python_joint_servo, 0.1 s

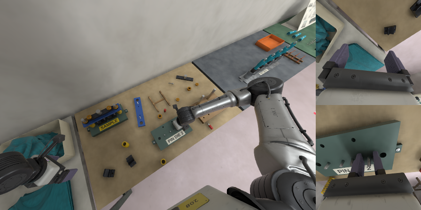R joints 71 54 -110 128 58 -70 75, 337 -229 40, 0 0 -100, 11 -99 0, 26. L joints 112 75 -123 135 86 -78 9, 349 334 213, 0 0 -100, -76 -65 0, 94. Torso joints 370. Base. Head -24 62. Camera 218 -26 699, 42 -19 -89, -41 -91 0
right.servo_j([1.243, 0.950, -1.927, 2.230, 1.013, -1.225, 1.303])
right.gripper.move(0.026)
left.servo_j([1.954, 1.311, -2.150, 2.358, 1.496, -1.357, 0.159])
left.gripper.move(0.094)
torso.move(0.370)
base.move(0.000, 0.000, 0.000)
head.move(-0.421, 1.090)

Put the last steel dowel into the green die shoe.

right.servo_j([1.289, 0.972, -1.911, 2.275, 1.059, -1.258, 1.237])
right.gripper.move(0.019)
